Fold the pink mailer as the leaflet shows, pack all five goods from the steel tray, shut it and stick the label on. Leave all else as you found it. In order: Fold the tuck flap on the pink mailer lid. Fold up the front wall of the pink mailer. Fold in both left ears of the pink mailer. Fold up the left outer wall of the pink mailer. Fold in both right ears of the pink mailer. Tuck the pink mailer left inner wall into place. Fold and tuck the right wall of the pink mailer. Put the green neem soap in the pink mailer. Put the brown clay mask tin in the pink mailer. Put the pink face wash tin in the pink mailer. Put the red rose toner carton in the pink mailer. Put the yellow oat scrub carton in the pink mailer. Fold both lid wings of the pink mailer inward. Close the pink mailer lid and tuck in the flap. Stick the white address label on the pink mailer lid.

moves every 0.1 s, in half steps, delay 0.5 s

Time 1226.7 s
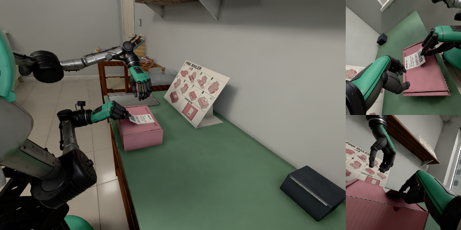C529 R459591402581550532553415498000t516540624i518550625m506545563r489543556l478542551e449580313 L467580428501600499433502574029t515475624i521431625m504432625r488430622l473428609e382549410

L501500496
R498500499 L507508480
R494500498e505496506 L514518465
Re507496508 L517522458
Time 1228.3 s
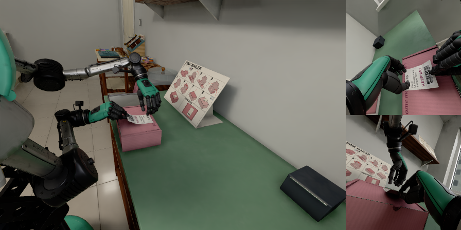C529 R457590401580550532553415499000t516540624i518550625m506545563r489543556l478542551e449579313 L478587409501600499434501575029t515475624i521431625m504432625r488430622l473428609e387554403

R502502501 L501534498
L500522500
R504502501 L497520498
L491518496
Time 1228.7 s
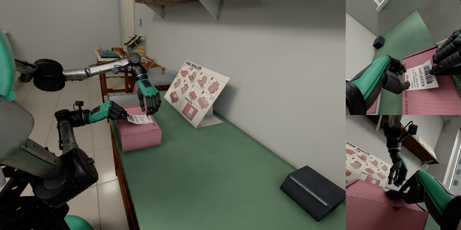C529 R457590401580550532553415499000t516540624i518550625m506545563r489543556l478542551e449579313 L478590409501600499434502575029t515475624i521431625m504432625r488430622l473428609e387556402

R503502502 L485518494
L479518492
L477518490t505501501
R502500501 L477518490
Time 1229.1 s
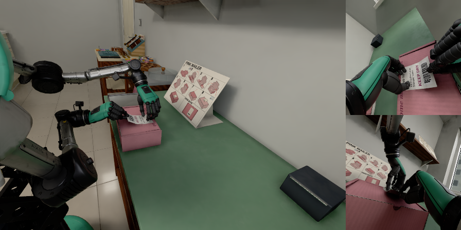C529 R457591401581550532553415498000t516540624i518550625m506545563r489543556l478542551e449579313 L478594409501600499434501575029t515475624i521431625m504432625r488430622l473428609e387556402

R503500502 L476516492t506502502m500499501
R502500501 L482516494t508504502
Lt509505502
Lt510506501
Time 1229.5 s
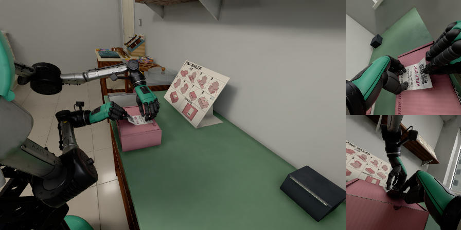C529 R457591401580550532553415499000t516540624i518550625m506545563r489543556l478542551e449579313 L476594407502600500434501575027t511474624i521431625m504432625r488430622l473428609e383559402

Lt511507501
Lt511507501
Re513494510 Lt509507501
Re524486518 Lt507507502
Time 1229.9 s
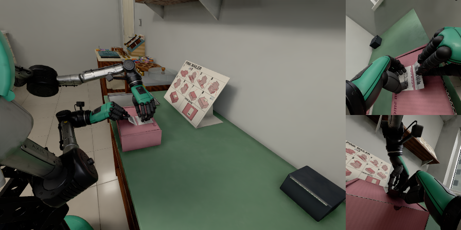C529 R458591401580550532553415499000t516540624i518550625m506545563r489543556l478542551e449579313 L473594406502600500434502575025t510471624i521431625m504431625r488430622l473428609e381560402

Re521486518
Lt505507502
R502500501 Lt504507501
Lm501499500
